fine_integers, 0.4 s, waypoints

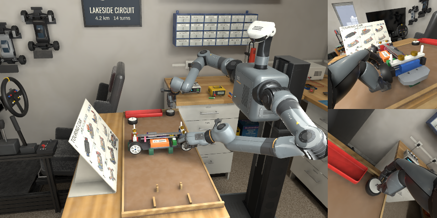R 464 -338 74, 0 0 -100, 4 -100 0, 11, tips 17 33 123, 25 61 124, 6 60 124, -13 41 66. L 443 143 70, 24 -50 -83, -96 -1 -27, 55, tips 17 -11 124, 27 -83 125, 6 -81 124, -14 -43 56. Base. Camera 670 1166 737, -10 -91 -41, -99 10 1
46416,-33812,7415,-31397,-613,51,1065,1654,3319,12347,2473,6050,12426,560,6018,12416,-1313,4051,6648,44322,14343,6974,19518,-20766,8144,5510,1748,-1074,12395,2686,-8320,12492,560,-8148,12446,-1361,-4325,5601,0,0,0

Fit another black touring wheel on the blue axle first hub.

46447,-33849,7384,-31391,-614,54,1114,1634,3269,12380,2465,6059,12425,560,6026,12413,-1305,4064,6571,44417,13295,6973,19480,-20783,8132,4010,2117,-5374,11196,2488,-5989,12096,560,-5923,11844,-1350,-4329,5593,-4,0,7
